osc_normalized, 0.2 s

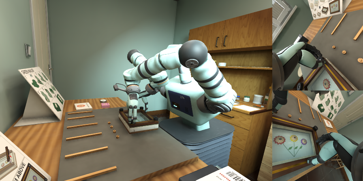R 425 -22 893, 1 -1 -100, 67 -75 1, 60, tips 13 3 104, 20 75 105, 5 76 105. L 527 104 898, 0 1 -100, -24 -97 -1, 15, tips 19 -25 104, 21 -51 105, 5 -54 105. Base. Camera 749 594 1131, -43 -88 -19, -90 43 5

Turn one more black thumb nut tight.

[0.000, 0.000, 0.000, 0.000, 0.000, 0.000, -0.50, 0.000, 0.000, 0.000, 0.000, 0.000, 0.000, 0.000, 0.000, 0.000, 0.000, 0.000, 0.000, 0.000, 0.000, 0.000, 0.44, -0.006, 0.028, 0.001, 0.002, -0.040, 0.001, 0.000, -0.033, 0.001, 0.000, 0.000, 0.000]
